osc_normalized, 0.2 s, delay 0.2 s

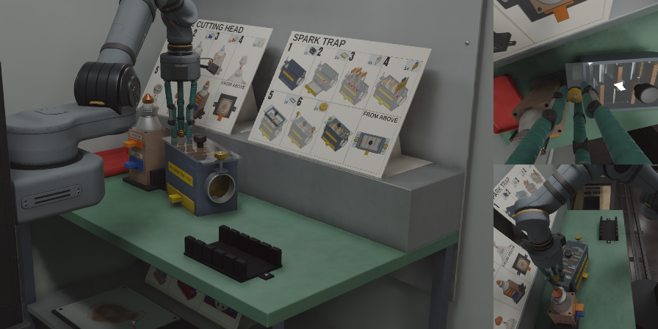R 586 256 154, 0 0 -100, 40 -92 0, 27. Camera -563 -1228 625, 65 70 -29, 73 -68 1

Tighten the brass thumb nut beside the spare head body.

[-0.004, 0.001, -0.001, -0.007, 0.007, -0.003, 0.34]
